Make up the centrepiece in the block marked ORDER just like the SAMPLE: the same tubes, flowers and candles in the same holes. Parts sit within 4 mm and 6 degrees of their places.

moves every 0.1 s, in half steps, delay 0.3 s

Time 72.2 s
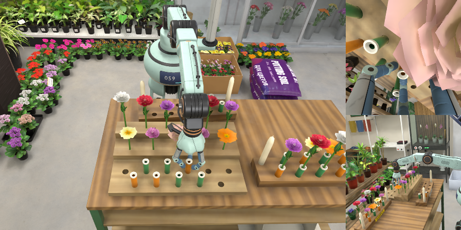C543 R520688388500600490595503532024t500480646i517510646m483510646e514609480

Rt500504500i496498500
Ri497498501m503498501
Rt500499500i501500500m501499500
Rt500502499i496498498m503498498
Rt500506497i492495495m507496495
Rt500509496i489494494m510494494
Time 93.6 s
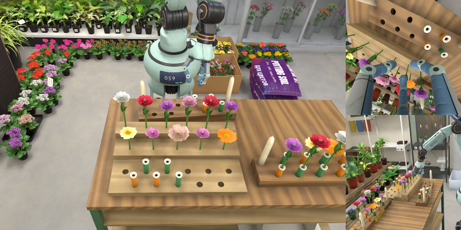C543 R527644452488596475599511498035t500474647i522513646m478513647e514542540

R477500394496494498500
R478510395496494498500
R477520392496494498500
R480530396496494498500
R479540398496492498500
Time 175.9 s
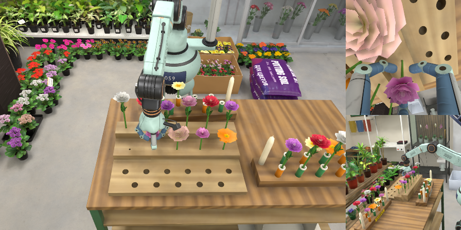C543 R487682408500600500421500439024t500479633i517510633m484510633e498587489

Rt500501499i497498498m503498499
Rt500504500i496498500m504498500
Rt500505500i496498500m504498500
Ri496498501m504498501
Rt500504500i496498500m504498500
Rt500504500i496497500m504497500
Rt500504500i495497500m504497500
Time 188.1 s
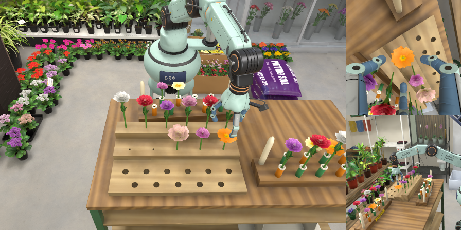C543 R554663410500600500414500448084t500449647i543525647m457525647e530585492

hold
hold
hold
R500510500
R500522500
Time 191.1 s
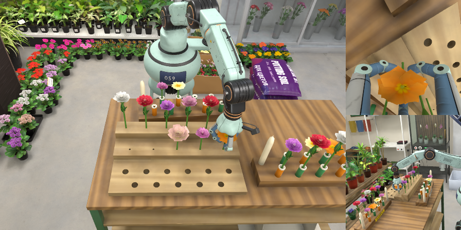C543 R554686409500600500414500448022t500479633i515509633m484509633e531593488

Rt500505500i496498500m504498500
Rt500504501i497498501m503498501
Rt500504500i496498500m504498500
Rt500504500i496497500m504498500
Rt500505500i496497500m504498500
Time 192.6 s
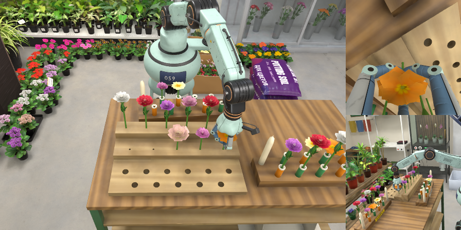C543 R554686409500600500414500448003t500489632i508504632m492504632e531593488

R500458500
R500444500
R500440500
R500424500
R500406500
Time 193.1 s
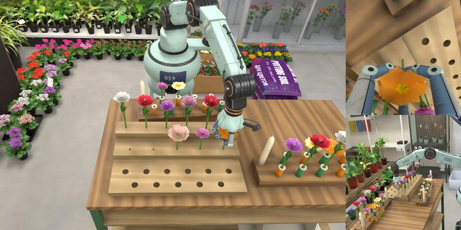C543 R554678409500600500414500448003t500489632i507504632m492505632e531590490

R500396504
R499392506
R501394516
R502400529
R500410547500502500500
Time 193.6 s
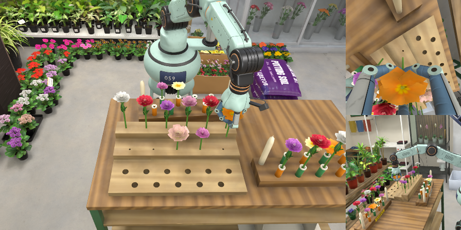C543 R554652410500600499414500448003t500489632i507504632m492505632e530582494

R495432562
R487456580
R479480592502502501500
R470502597
R464520596
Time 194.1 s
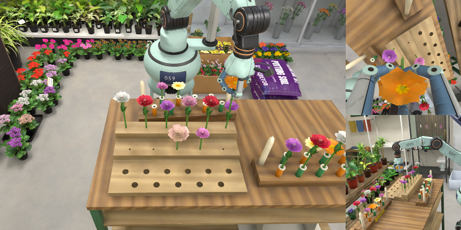C543 R554632424500600499414500449003t500489632i507504632m492505632e527564508

R459532593
R455538592503502499500
R453544591
R452548588
R456552585
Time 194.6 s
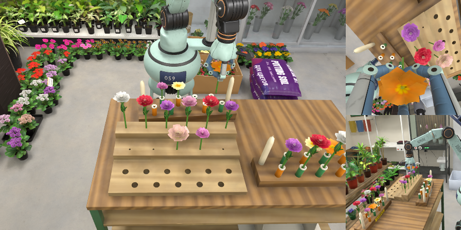C543 R544637450500600500413500450003t500489632i507504632m492505632e518547530

R460554581500502500500
R468556569i498498499m502498498
R477554553
R488542530
R495528511
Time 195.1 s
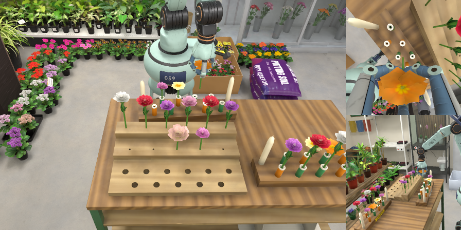C543 R532651472501600499413500451003t500489632i507504632m492505632e513541544

R498518504
hold
R500502500
hold
hold
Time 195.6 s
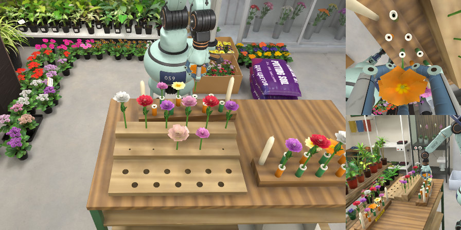C543 R531658477500600500413500451003t500489632i508504632m492504632e513541543

hold
R502510501498500499500
R501520503497500496500
R501520503497500496500
R500516500
R500514500
R500512500
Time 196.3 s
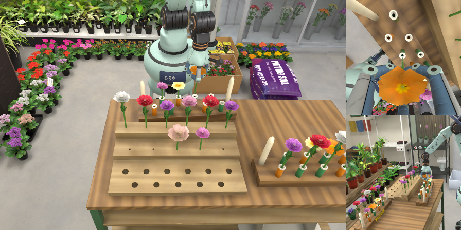C543 R531661477502600498413501451002t500489632i508504632m492504632e513542542

R500512500
R500512500
R500516500
R500522500
R500530500498500499500
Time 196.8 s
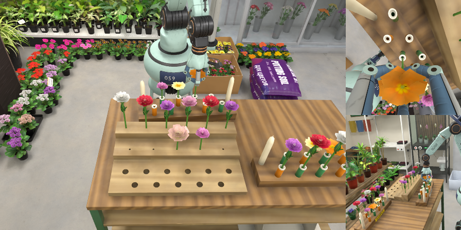C543 R531665477502600498413501451002t500489632i508504632m492504632e513542540

R499538502
R499544502496500500500
R500544500494500499500
R501540503494500499500
R500532500
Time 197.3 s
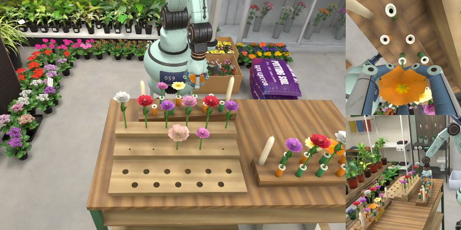C543 R531673477502600497413501451002t500489632i508504632m492504632e515545534

R500522500496500498500
R500512500
R500508500
hold
R500502500
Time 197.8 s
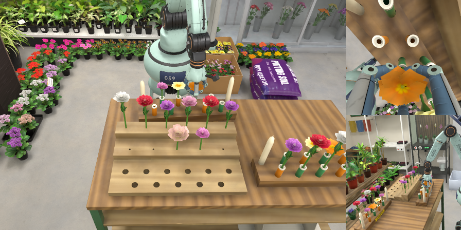C543 R531682477503600493413499451002t500489632i508504632m492504632e516547530

hold
hold
Rt500501500i499499499m501499500
Rt500500499i499500500m501500500
Rt500498500i502501500m498501500
Rt500496500i504502500m496502500
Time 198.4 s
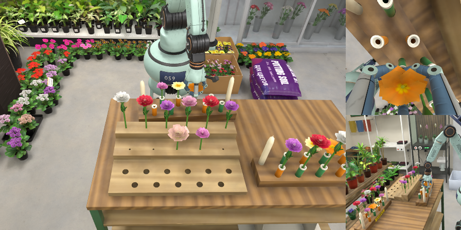C543 R531682477503600492413499451003t500489632i508504632m492504632e516547529

Rt500489501i511506500m490506500
Rt500482500i518511500m483510500
Rt500485500i515509500
Rt500490500
Rt500497500
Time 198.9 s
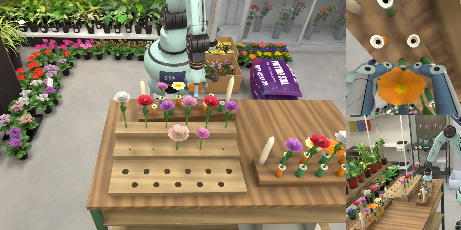C543 R531682477503600492413499451023t500479633i517509633m484509632e516547529

Ri501501500
R500496500t500496505i507504507m492504508
R500490500t500493507i507504507
R500486500t500492508i511506512m489506512
R500486500t500488510i509505509m491506509
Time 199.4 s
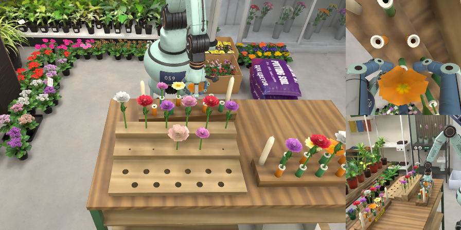C543 R531682477503600492413499451046t500469634i527515634m473515634e516547529

R500490500t500493507i507504506
Rt500487504i510506502m490506502
R500498500
hold
Rt500496500i503502500
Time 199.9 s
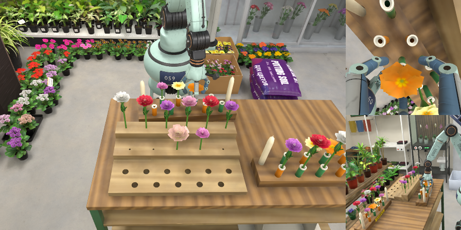C543 R531679477503600492413499451077t500455646i541523646m459524647e515546532

hold
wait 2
R500478500
R500454500t500506500i495497500m506497500
R500428500t500512498i489494498m511494498
R500410500t500512496i489494497m511494497
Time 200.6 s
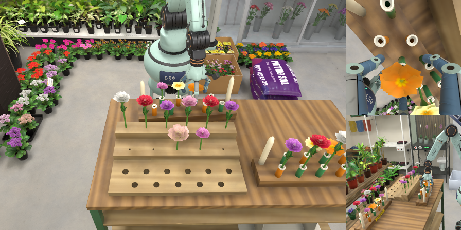C543 R531679477503600493413499451092t500446646i547527646m453527646e515545533

R500408496502502501500t500508496i492495496m508495496
R500414485t500505499i494496499m506496499
R502424459504502502500t500503498i497498497m503498497
R500434434504504502500t500504498i497498500m503498500
R502450415504504502500t500504497i497498499m503498499
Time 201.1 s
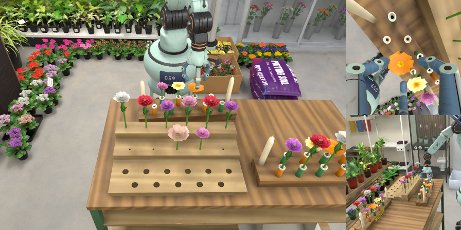C543 R531657476503600493412499452066t500459643i536520643m465521643e511540548

R503460404t500500499i500501500m499500500
R502470397502504501500t500501500i497499499m502499499
R502480397504504502500t500499501i501501500m499501500
R503488395502504501500t500502500i498499499m502499499
R503492395502504501500t500502499m502499499
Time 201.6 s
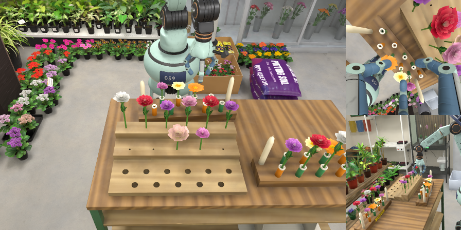C543 R531642456502600495411500454058t500463640i532518642m468518642e514544535

R501492394502504501500i498499499
R503496395502504501500t500497500i502501499m498501499
R502498402m497502499
R503502413499502502500t500497500
R502512435499502502500
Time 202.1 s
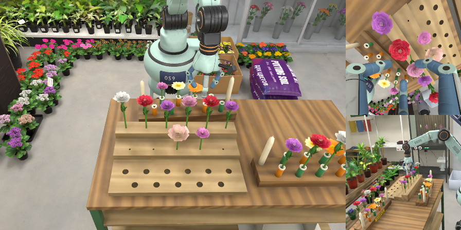C543 R532639427501600499409500458054t500465640i530518641m470517641e517560510

R501524454500502500500
R500546476i501500500
R501568494
R500574500
R500568500
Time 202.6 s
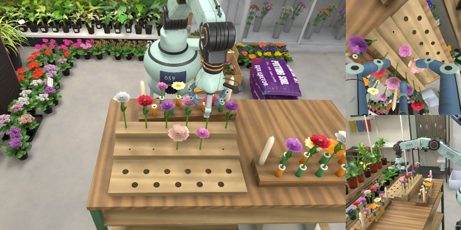C543 R532643409500600501409501460060t500462640i533519640m467519640e519577495

R500552500
R500532500
R500514500
R501506498
hold
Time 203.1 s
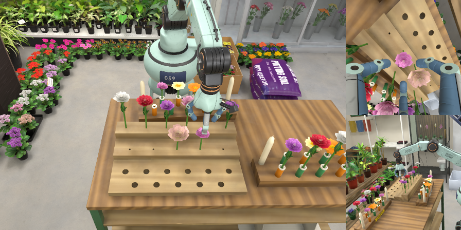C543 R532660409500600500409500460061t500462640i533519640m467519640e519579493

R500500500
hold
hold
R500510500
R498524499
R498542499
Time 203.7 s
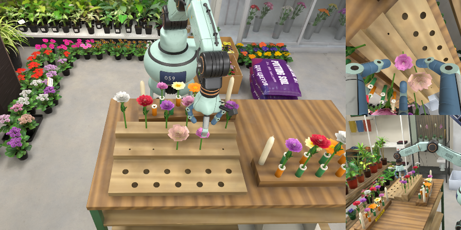C543 R532661409500600500409500460061t500462640i533519640m467519640e519579493

R498558499
R499562497
R501556498t500502498i497498496m503498496
R500546500t500503498i498499499m502499499
R500534500t500503499i496498499m504498499
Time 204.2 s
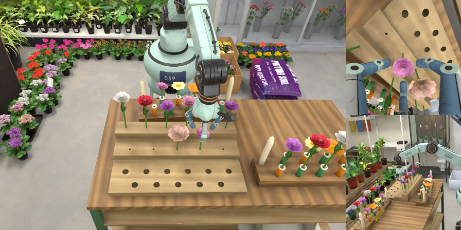C543 R532672409500600500409500460061t500462640i533519640m467519640e519583491

R500522500t500502498i496498495m504498495
R500512500t500503496i497498494m503498494
Rt500503495m502499495
Rt500502496i500500498
R500500500t500501500i499500499m501499499
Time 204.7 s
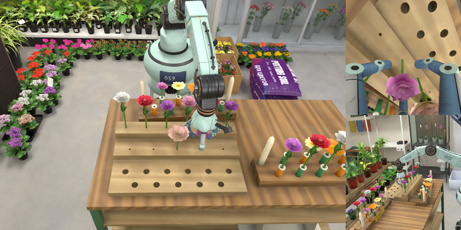C543 R532682409500600500409500460051t500465638i528516636m472516636e520586489

Rt500500502i497498498m504498498
Rt500508499i491495500m509495500
Rt500511498i490494500m510494500
Rt500510498i490495501m509495501
Rt500506499i496498500m504498500
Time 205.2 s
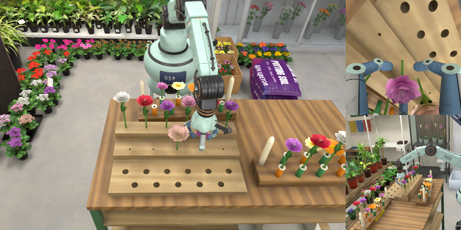C543 R532682409500600500409500460045t500468635i526515632m474515632e519586489

Rt500503500i497498500m503498500
Rt500502500
Rt500503500
Rt500500499i497499499m502499499
Rt500501498i496498498m503498498
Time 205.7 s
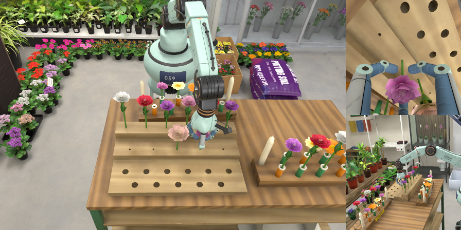C543 R532682409500600500409500460021t500480633i516509633m485509632e519586489

Rt500505500i496498500m504498500
Rt500504501i496498501
Rt500504501i497498501m503498501
Rt500504500i496498500m503498500
Rt500505500i495497500m504498501
Rt500505500m504498500
